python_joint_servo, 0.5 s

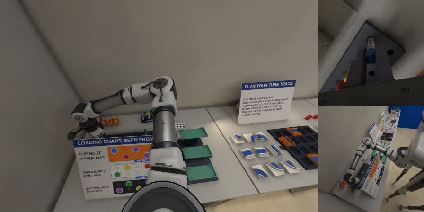R joints 2 104 -105 107 101 -71 131, 552 368 898, -1 1 -100, 49 87 0, 15. Torso joints 667. Base. Camera 253 8 1465, 74 7 -67, 9 -100 0
arm.servo_j([0.033, 1.822, -1.831, 1.871, 1.757, -1.246, 2.289])
arm.gripper.move(0.015)
torso.move(0.667)
base.move(0.000, 0.000, 0.000)

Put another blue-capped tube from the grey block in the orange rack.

arm.servo_j([-0.051, 1.825, -1.753, 1.665, 1.825, -1.364, 1.998])
arm.gripper.move(0.011)
